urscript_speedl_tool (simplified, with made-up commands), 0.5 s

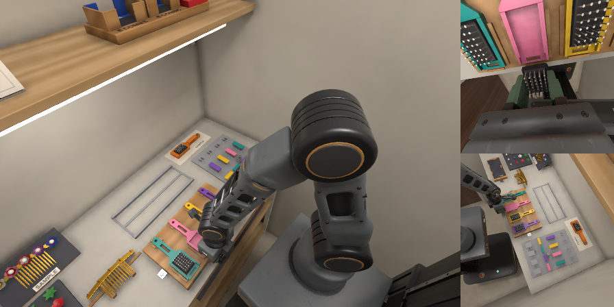R -35 690 252, -1 100 0, 57 1 82, 35. Base. Camera 759, 0 73 68, 100 -1 0

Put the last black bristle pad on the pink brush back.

speedl(in_tool([0.000, 0.000, 0.013, -0.01, -0.01, 0.00]), a=5)
rq_move(255)
set_base([0.000, 0.000, 0.000])
